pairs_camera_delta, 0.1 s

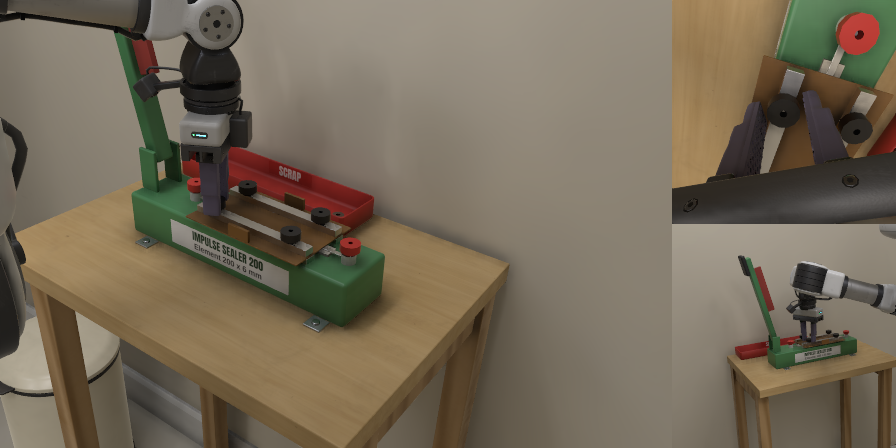R -151 -33 835, -5 87 49, 9 -49 87, 31. Base. Camera 487, 5 -87 -49

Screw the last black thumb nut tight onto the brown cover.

position x=+0 y=+0 z=+0 rotation rx=+0.0 ry=-1.9 rz=-1.1 | base forward=+0 left=+0 turn_left=+0.0
